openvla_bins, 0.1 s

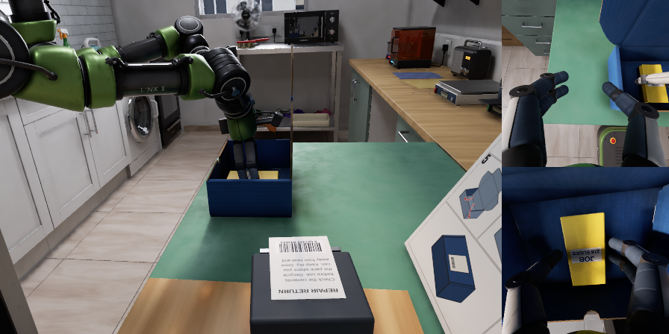R 6 16 781, 20 91 36, -11 38 -92, 70, tips 0 -44 145, 12 43 146, -12 43 146. L -16 -156 922, 70 68 21, -16 44 -88, 50, tips 0 34 145, 12 -33 146, -12 -33 147. Base. Camera 351, -5 -92 -38

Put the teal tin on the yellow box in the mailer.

126 112 122 128 128 128 139 128 128 128 128 127 128 128 126 128 128 128 128 128 128 128 101 128 128 128 128 128 128 128 128 128 128 128 128
